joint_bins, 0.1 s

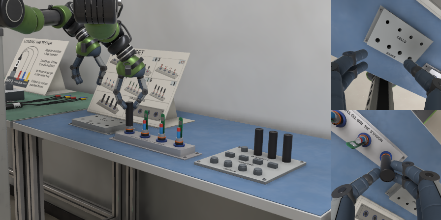R joints -45 14 69 -39 -85 -88, 454 54 119, -3 -1 -100, -72 70 2, 15, tips 0 -16 145, 12 16 147, -12 15 147. L joints 21 2 92 40 -89 96, 485 300 167, 1 1 -100, 43 -90 0, 60, tips 0 39 146, 12 -38 147, -12 -38 147. Torso joints 836. Base. Camera -533 -1002 388, 72 66 -20, 68 -73 2

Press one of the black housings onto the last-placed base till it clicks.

128 128 128 128 129 128 0 128 128 128 128 128 128 128 128 128 128 128 128 128 128 128 122 128 128 128 128 128 128 128 128 128 128 128 128 128
